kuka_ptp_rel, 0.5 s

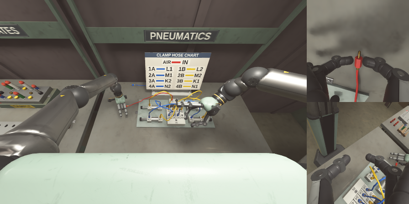R joints 99 73 -115 122 -54 46 88, 318 -182 345, -42 71 -56, 63 67 38, 30, tips 0 -24 145, 23 102 129, 0 23 146, -23 102 129. L joints 63 21 -94 38 -66 -4 -59, 589 269 22, -8 0 -100, 97 23 -8, 15, tips 0 17 129, 23 -103 129, 0 -16 130, -23 -98 133. Torso joints 925. Base. Head 0 57. Camera 125 -1 818, 54 0 -84, 0 -100 0

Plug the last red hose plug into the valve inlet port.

L: PTP_REL {A1 -1.32, A2 -3.76, A3 -1.67, A4 -7.70, A5 2.07, A6 2.73, A7 -2.98}
L: GRIP(15.1)
